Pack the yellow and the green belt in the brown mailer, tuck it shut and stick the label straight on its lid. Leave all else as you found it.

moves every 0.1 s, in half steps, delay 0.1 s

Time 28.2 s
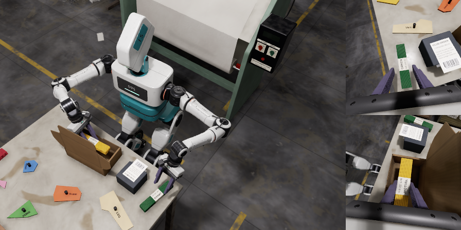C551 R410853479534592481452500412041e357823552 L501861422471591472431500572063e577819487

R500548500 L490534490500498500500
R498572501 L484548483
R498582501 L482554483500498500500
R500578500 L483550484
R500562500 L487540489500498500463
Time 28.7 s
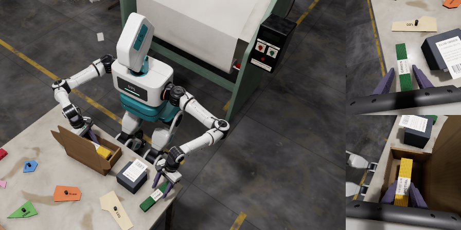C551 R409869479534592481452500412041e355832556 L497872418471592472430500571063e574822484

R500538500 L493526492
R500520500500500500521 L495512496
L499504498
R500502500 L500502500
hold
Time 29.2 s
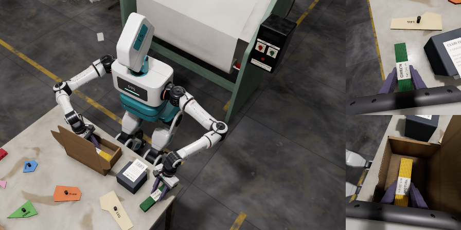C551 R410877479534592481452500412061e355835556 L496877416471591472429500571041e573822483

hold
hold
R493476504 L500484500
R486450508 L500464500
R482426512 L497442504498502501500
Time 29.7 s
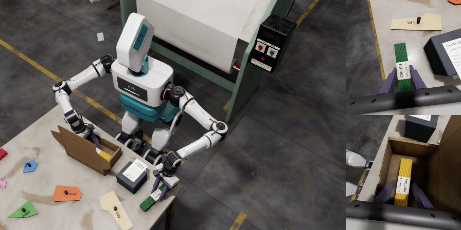C551 R409873479534592481452500412062e355834557 L496875416471592472429500571041e573822483

R475414518500500500478 L493432508500506500500
R465420532501500502500e493476504 L483426523500514500500e492480493
R455436547502500504500e475462534 L468428542500522500500
R445458562505500504500e467462549 L455438560500528500500
R432468568506502506500 L447450570500532500500
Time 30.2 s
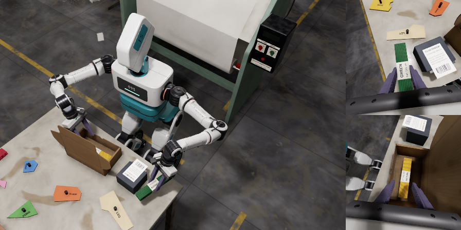C551 R399854488532593481452499412049e351825561 L491857423468591475439500579041e572818482

R422476562506500506500 L440460573500534500500
R415476553504500507500e476476556 L435468578500532500500e490494490
R409474542504500507500e480462556 L431474578502532499500
R404474533504500507500e486458546 L428478577502532499500
R401476519506502506500e494456531 L426482574503534501500
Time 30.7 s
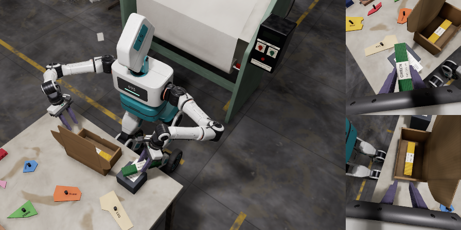C551 R376846503526595484451499413040e343818577 L473847444462592486466501594041e566815477

R402476507505502509500e500458513 L425484572501534502500
R407478484505500509500e510458490 L422492569501532502500
R418478462504500507500e520456462 L418494567501532502500
R444484439505502509500 L415498562500532500500
R473492424503502510500 L413500558500532500500
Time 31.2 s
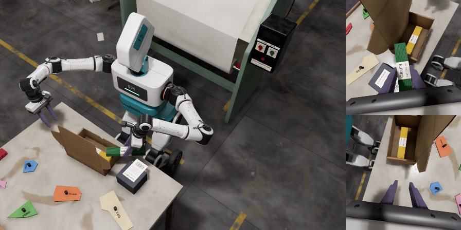C551 R352840499521597488450500413040e345806577 L452844464460592499497500600041e551811470

R495498432502500508500 L411506550501532502500
R506500452 L408510545501532502500
R506502474 L405514540501532502500
R503502489499502503500 L406520532499532503500
L408524522499532503500
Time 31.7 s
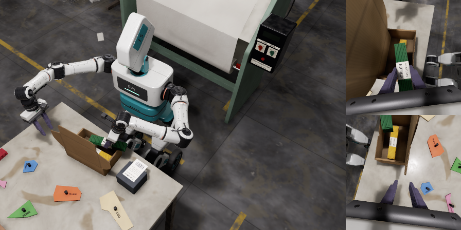C551 R350839487517598490450500413040e353802561 L427847476462592512528499596041e526810464

L413526515498530501500
R500500500 L431522507500522500500
L455514501499514503500
L478506498499506503500
L495502498
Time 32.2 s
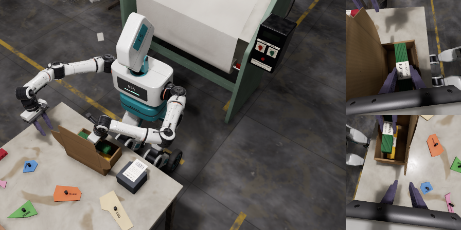C551 R351839486516598490450499414040e353802561 L408852480464591520548500588041e505813465

hold
hold
L500516500
L501536502
L501556502
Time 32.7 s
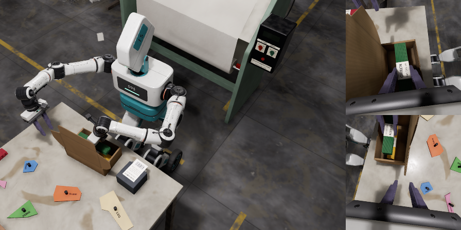C551 R351839486516598490450499414040e353802561 L408855480464591519548500588041e504814465

L502564499
L500556500
L500542500
L500526500
L502514499500500500521
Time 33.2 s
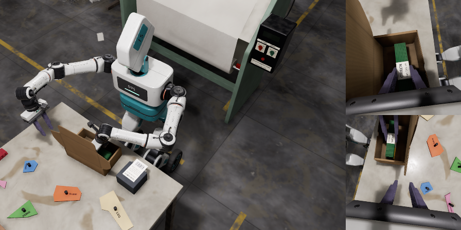C551 R351839486516598490450499414040e353802561 L408869480464591520548500588041e506821464

L500506500
hold
hold
hold
hold
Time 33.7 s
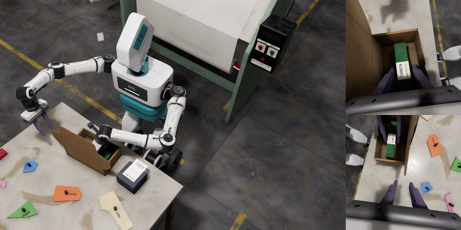C551 R351839486516598490450499414040e353802561 L408871480464591519548500588062e506822464

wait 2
L507478496
L514452492500500500478
L527434490
L540430490e530462497
L561442487
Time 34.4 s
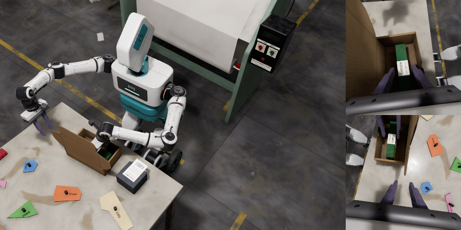C551 R351839486516598490450499414040e353802561 L411862478464591519548500588062e509818464

L578458485499502498500
L587470476
L589476468
L588478457
L583478448
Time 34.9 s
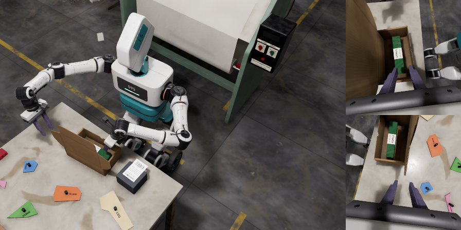C551 R351839486516598490450499414040e353802561 L435849471464591519548501588040e531814464

L578478442
L572478436499500498500
L564480429
L553480421
L534482416e490482499
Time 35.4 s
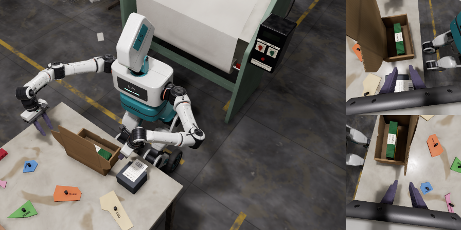C551 R351839486516598490450499414040e353802561 L455843454464592519548500588040e542814466

L514484415
L480488425
L452494440496500497500
L446498463
L457500483
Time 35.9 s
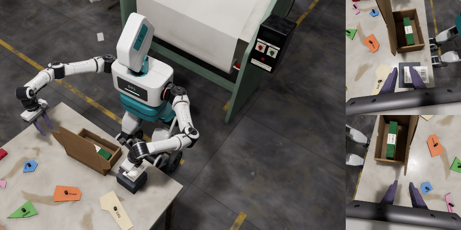C551 R351839486516598490450499414040e353802561 L453840435465592519548500587040e531810464

L476502493
L490500499
hold
hold
R511502494 L489504506
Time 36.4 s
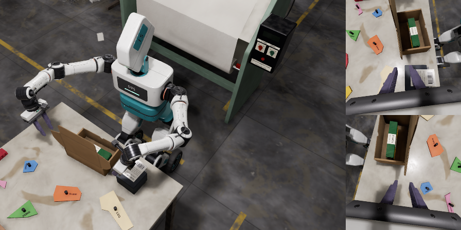C551 R351839486516598490450499414040e353802561 L447840433466592518548501588040e524808464

R521506489 L479506511
R532510483 L468510517
R537510480 L463512520
R535510481 L465510519
R530510484500500500460 L472508515500500500460
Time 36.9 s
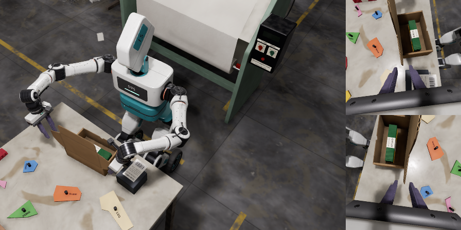C551 R357841483516598490450499414040e354802559 L441842436466592518548501588040e521809464

R518506488 L481506510
R510502493 L489502506
R504500498 L495500503
hold
R500500500
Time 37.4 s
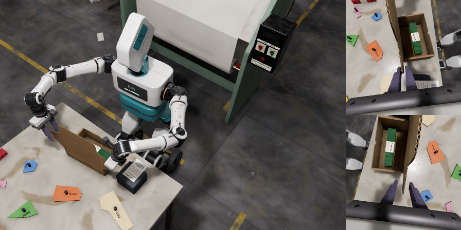C551 R362842480516598490450499414040e356803557 L436843439466592518548501588003e518810464

hold
hold
hold
R501500502500508500500 L502500504500492500500
R505500504500518500500 L502500508501482502500
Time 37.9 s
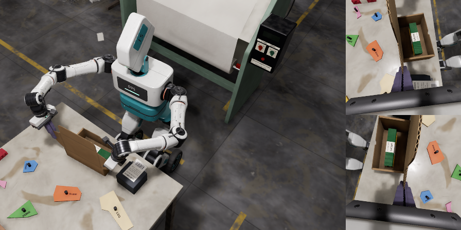C551 R362842480516598490450499414002e356803557 L436843439466592518548501588002e518810464

R507500510498526501500 L504500512501474502500
R511502512500532500500 L504500516501468502500
R511502512500534500500 L505500518503464501500
R512500509502536499500 L502500517503464501500
R512500509502536499500 L501500518503464501500
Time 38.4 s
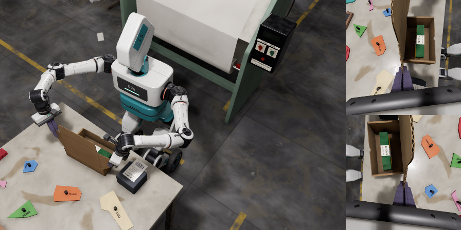C551 R364842483513598485430499429002e352804563 L438843442462592508524501597002e527811464

R514500509500536500500 L501500518503464501500
R515500508500536500500 L499500519501466502500
R515502508500534500500 L499500519501466502500
R515502508500534500500 L497500520501464502500
R517502507500534500500 L497500520501464502500e506484503
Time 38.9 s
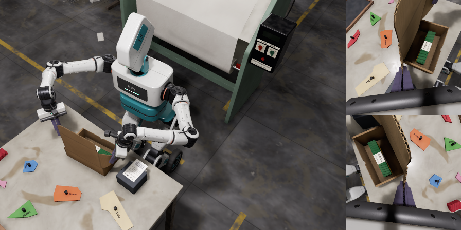C551 R367842485508598481410499456002e349803567 L438843447460592495490502600002e533810465

R517502507498534501500 L495500521499466503500
R517502507496534500500 L494502519497466504500
R519504506494534501500 L494502519496466505500
R519504506494534501500 L493504520496466505500
R519506506492534502500 L493504520495466507500
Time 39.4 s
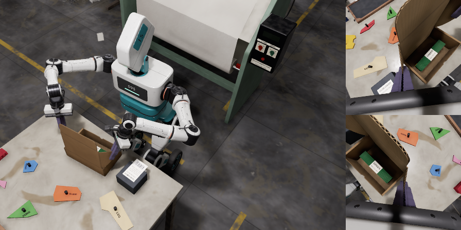C551 R372843487499597475400496492002e348803571 L437844453462590477454504589002e534806465

R519506506489532501500e498490513 L493506520493466508500
R519508506488532502500 L493506520494468510500
R519508506488532502500 L493508520492468511500
R518510504485530501500 L492510518492468511500
R518512504483530502500 L492512518491470512500
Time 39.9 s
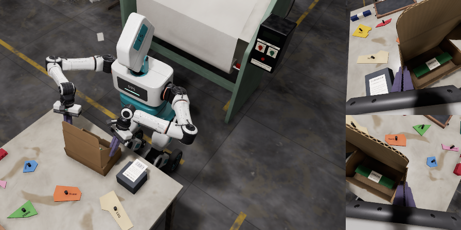C551 R376844488488594467402495521002e347801573 L435845457465584460430505571002e530804465

R520512503482528501500 L492512518490472515500
R518512504480528501500 L493514517490472515500
R516516505479526502500 L492516515488474516500
R515518503477522503500 L494518514486476517500e459500499
R512520505476518506500 L496520514483482518500e462504500
